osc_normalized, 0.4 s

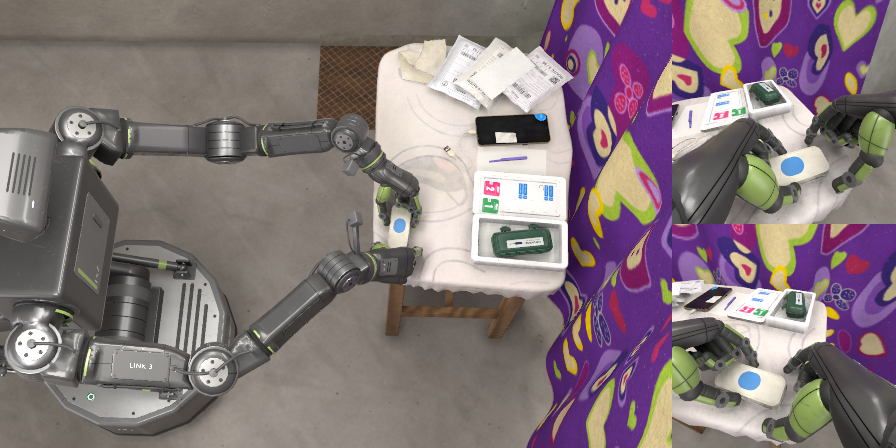R 695 68 19, 5 55 -83, 100 -9 0, 45, tips 15 6 124, 15 87 125, 6 44 74, -10 41 66, -21 39 60. L 700 128 23, 4 -58 -81, -99 11 -13, 25, tips 15 -20 124, 15 -74 125, 6 -45 62, -10 -43 56, -22 -42 50. Camera 640 -531 1610, -5 38 -92, 100 4 -3

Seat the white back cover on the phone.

[0.000, 0.000, 0.000, 0.000, 0.000, 0.000, 0.07, 0.000, 0.000, 0.000, 0.000, 0.000, 0.000, 0.000, 0.000, 0.000, 0.000, 0.000, 0.000, 0.000, 0.000, 0.000, 0.021, -0.006, -0.010, 0.002, 0.069, 0.000, 0.80, 0.000, 0.000, 0.000, 0.000, 0.000, 0.000, 0.000, 0.000, 0.000, 0.000, 0.000, 0.000, 0.000, 0.000, 0.000]
